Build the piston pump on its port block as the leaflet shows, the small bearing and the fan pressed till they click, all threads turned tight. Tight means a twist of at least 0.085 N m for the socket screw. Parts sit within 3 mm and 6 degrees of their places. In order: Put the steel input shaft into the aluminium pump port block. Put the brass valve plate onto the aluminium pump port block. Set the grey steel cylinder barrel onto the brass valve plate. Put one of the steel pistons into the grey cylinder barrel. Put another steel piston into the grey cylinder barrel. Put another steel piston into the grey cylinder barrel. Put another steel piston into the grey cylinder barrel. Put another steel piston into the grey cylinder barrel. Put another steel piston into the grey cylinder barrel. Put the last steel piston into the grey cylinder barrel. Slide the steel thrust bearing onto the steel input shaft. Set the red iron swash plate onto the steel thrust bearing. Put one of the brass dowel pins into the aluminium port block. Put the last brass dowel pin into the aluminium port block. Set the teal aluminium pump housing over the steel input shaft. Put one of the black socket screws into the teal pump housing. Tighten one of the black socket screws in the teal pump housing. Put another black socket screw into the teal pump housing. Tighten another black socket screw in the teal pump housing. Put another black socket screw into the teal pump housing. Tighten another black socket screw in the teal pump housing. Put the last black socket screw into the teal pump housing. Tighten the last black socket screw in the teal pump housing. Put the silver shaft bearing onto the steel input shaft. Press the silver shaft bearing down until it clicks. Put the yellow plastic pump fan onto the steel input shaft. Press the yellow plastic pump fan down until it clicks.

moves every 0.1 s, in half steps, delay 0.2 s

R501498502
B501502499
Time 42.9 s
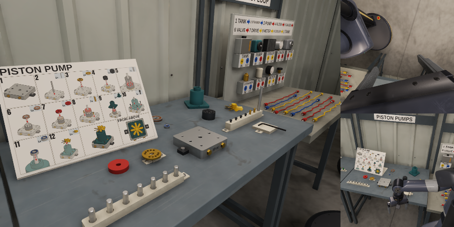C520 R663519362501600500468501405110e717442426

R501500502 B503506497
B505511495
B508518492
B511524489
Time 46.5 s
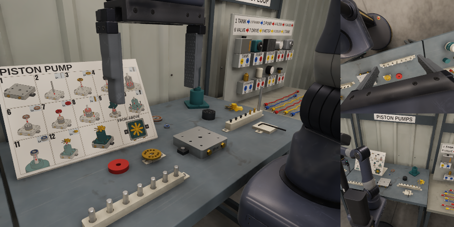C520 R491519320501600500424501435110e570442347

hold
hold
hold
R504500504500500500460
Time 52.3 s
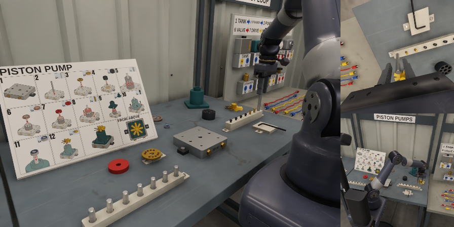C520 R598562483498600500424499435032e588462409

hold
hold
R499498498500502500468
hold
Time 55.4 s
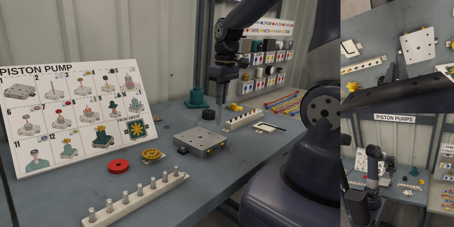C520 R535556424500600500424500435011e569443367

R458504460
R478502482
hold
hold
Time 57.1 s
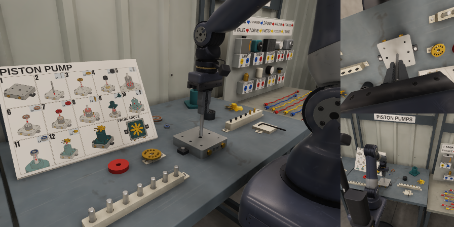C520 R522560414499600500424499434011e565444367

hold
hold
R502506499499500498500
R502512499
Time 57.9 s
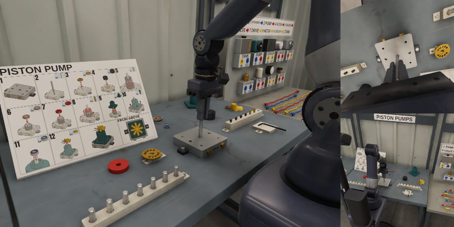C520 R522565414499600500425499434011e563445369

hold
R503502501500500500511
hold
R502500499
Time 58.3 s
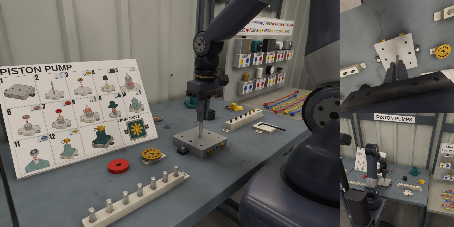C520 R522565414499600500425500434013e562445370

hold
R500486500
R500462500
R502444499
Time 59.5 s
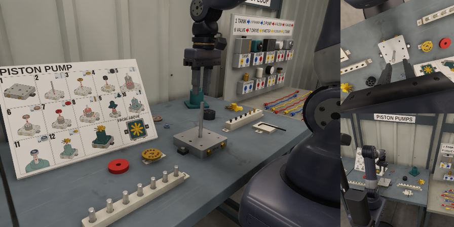C520 R518542411499600495420496441037e571442360

R418570451469542491500
R420580450468542489500
R421582452470540488500
R424584455473536486500
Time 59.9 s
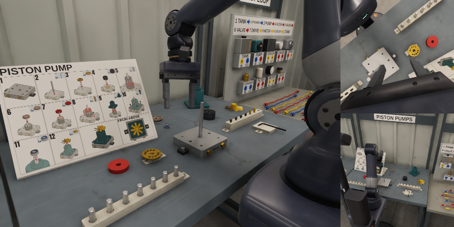C520 R499556400501596471404493472078e551449374

R433582459476532487500
R452574470482524491500
R475560486491514495500
R493538495
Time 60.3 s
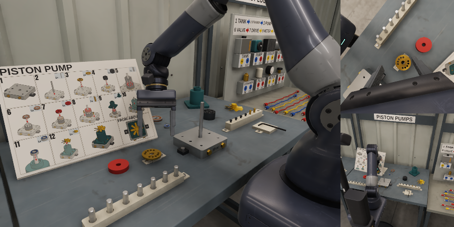C520 R485572392502589455400500495080e536458382

R499516498498502501500
hold
R503498501
hold
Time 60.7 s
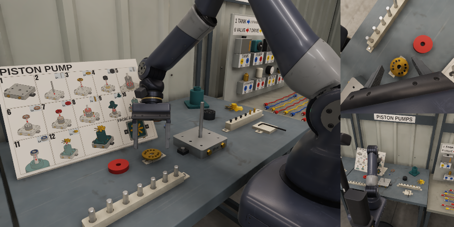C520 R483579390501588452400501499080e530464385

hold
hold
R504512503
R503524505501500502500
R502528504
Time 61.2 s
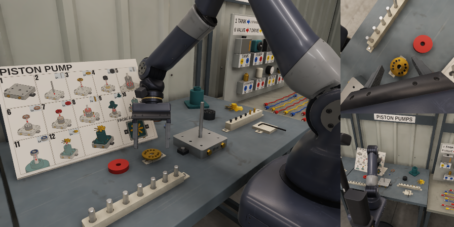C520 R483580391501588452400501499080e529465386

R502522499
R502512499
hold
hold
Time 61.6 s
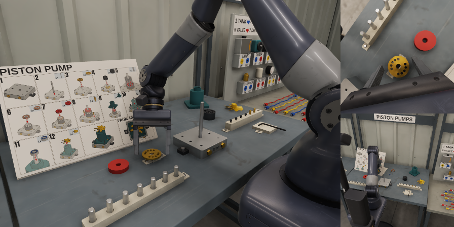C520 R483585391501588453400500499080e527467387

R502498499500500500468
hold
hold
hold
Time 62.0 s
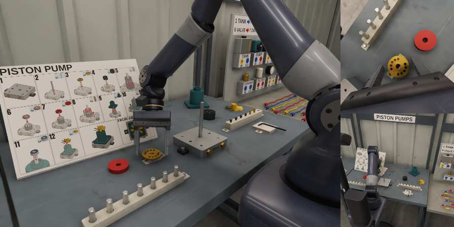C520 R483585391501588453400500499071e527467387

hold
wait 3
R503478501
R503454501
R503442501
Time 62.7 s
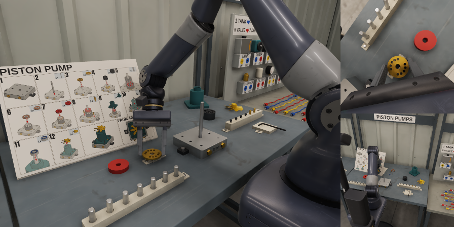C520 R483584391501588453400501499057e528466387

R505438502
R523434511
R545430523
R566432534
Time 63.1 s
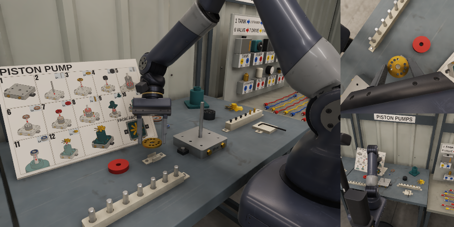C520 R483573391501588453400500499057e533462384

R579436543
R586438547
R587438546
R584440543
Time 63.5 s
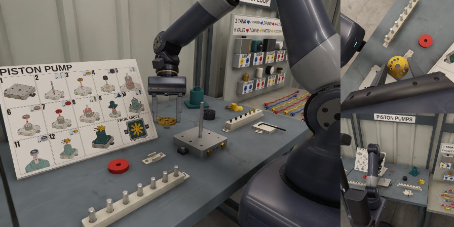C520 R496559399500588453400500499057e545454382

R578446542
R567458536
R554474527
R534502519
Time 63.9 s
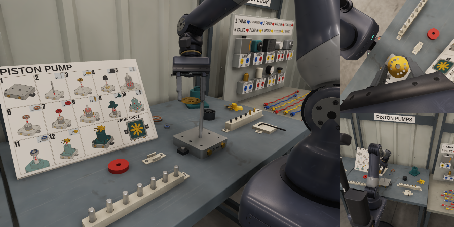C520 R514546408500588453400500499057e558449379

R519522511
R509520505
R503506501
hold
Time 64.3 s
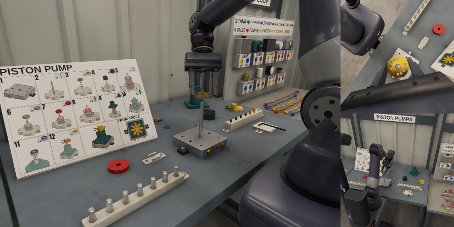C520 R522546413501588452400500499057e560448380

hold
hold
R500510500
R499520498
R499520498
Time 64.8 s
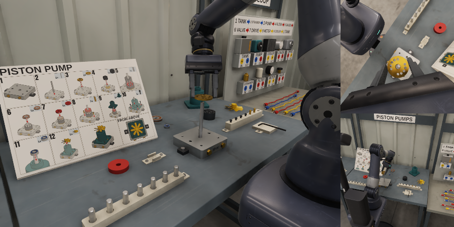C520 R522546413501588453400500499057e560448380

R502516499501500502500
R502510499
hold
hold
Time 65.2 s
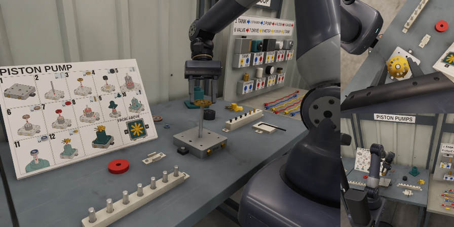C520 R522551413500588453400499499057e559449382

hold
R503520501
R503544501
R500558500
R500562500
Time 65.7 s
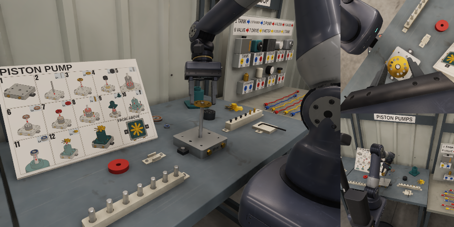C520 R522554413500588453400499499057e558451385

R500562500
R502562499
R502558499
R503552501
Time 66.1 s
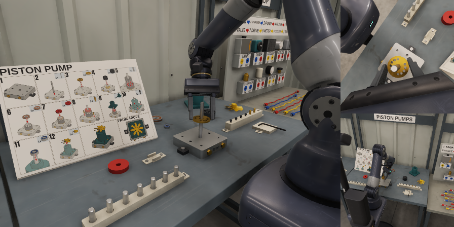C520 R522568413500588453400499499057e553455392

R503538501
R502524499
R502510499
hold
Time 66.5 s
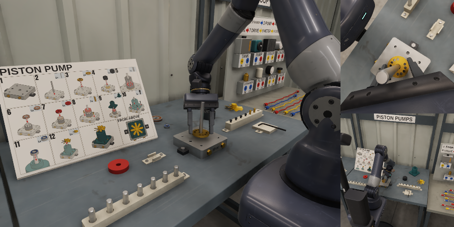C520 R522578413500588453400499499057e550459396

hold
R500500500500500500515
hold
hold
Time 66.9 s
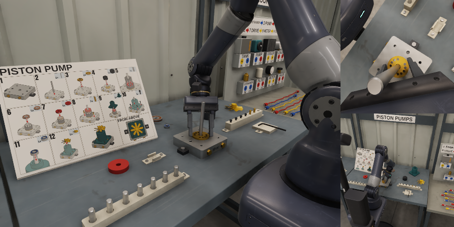C520 R522579413500588453400500499057e550460397

hold
R504500498
hold
R502488499
R502466499
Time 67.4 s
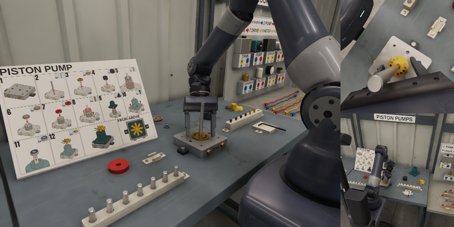C520 R522579413500588453400500499072e550460397

R504450509500498500510
R511448526502494499500
R515458548502490499500
R521474570501484502500
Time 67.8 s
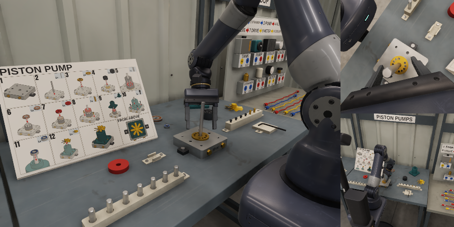C520 R522572414501588453400500498081e552457394

R528488589501478502500
R534494601502474499500
R535500608502474499500
R533508608500474500500
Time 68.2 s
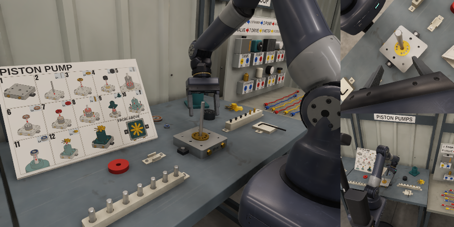C520 R527567431506589454401499484082e554459398

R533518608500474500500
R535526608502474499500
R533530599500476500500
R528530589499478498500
